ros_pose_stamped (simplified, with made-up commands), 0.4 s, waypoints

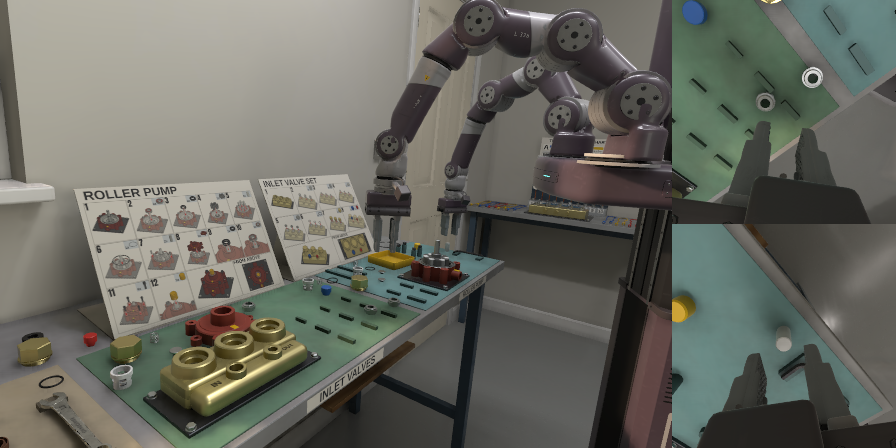R 339 -432 74, 0 -1 -100, -79 -61 0, 34. L 486 187 152, 0 0 -100, -96 -28 0, 24. Base. Camera 364 1067 378, 25 -95 -20, -96 -27 5
right_pose: {position: {x: 0.3394, y: -0.4321, z: 0.0739}, orientation: {x: 0.897, y: -0.443, z: 0.004, w: 0.003}}
right_gripper: {position: 0.0345}
left_pose: {position: {x: 0.4858, y: 0.1866, z: 0.1521}, orientation: {x: 0.800, y: -0.600, z: -0.001, w: 0.001}}
left_gripper: {position: 0.0244}
base: {forward: 0.0000, left: 0.0000, turn_left: 0.000}

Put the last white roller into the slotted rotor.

right_pose: {position: {x: 0.3400, y: -0.4325, z: 0.0338}, orientation: {x: 0.897, y: -0.443, z: 0.004, w: 0.003}}
left_pose: {position: {x: 0.4857, y: 0.1862, z: 0.1522}, orientation: {x: 0.800, y: -0.600, z: -0.001, w: 0.001}}
base: {forward: -0.0001, left: -0.0001, turn_left: 0.000}
